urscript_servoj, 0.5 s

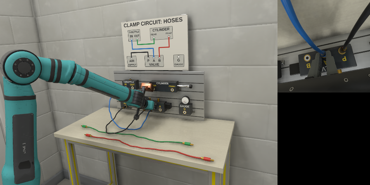R joints 5 4 117 79 20 -91, 820 3 69, 80 26 -54, -30 95 0, 12. Camera -77 -859 500, 66 71 -25, 72 -69 -7
servoj([0.0933, 0.0648, 2.0371, 1.3704, 0.3450, -1.5819])
rq_move(226)

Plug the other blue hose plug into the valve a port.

servoj([0.0954, 0.0626, 2.0373, 1.3632, 0.3474, -1.5753])
rq_move(194)
